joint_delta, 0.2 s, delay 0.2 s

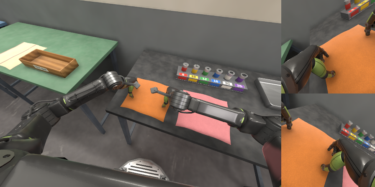R joints 59 33 -82 115 -158 83 -86, 474 -64 17, 9 16 -98, 98 -18 6, 38, tips 15 9 124, 15 80 125, 6 44 74, -10 40 66, -21 39 60. L joints 41 39 -53 108 34 -66 48, 509 119 17, 2 -17 -98, -98 18 -5, 38, tips 15 -9 124, 15 -80 126, 6 -44 75, -10 -40 66, -21 -39 60. Torso joints 430. Base. Head 10 52. Camera 94 13 542, 61 10 -79, 17 -99 0

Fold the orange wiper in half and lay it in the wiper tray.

R503500501481501484492482t500509500i500500500m500500500r500500500l500500500 L507488498477499509492482t500490500i500500500m500500500r500500500l500500500 B500500500
